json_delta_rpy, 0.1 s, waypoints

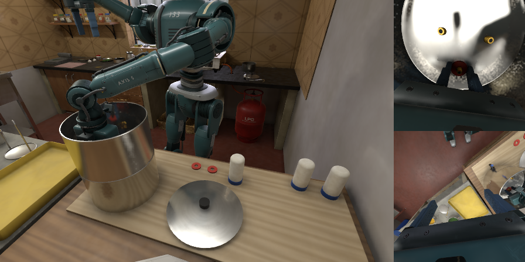R 405 -99 475, 0 0 -100, 0 100 0, 110. L 582 220 161, 0 0 -100, -36 93 0, 35. Base. Camera 730 724 542, -62 -57 -53, -67 74 -2

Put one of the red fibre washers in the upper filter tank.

{"right": {"position": {"x": 0.5, "y": 0.1, "z": 0.3}}, "left": {"rotation": {"roll": 0.0, "pitch": -0.1, "yaw": -0.1}, "grip": 0.42}, "base": {"forward": -0.1, "left": 0.0, "turn_left": 0.0}}
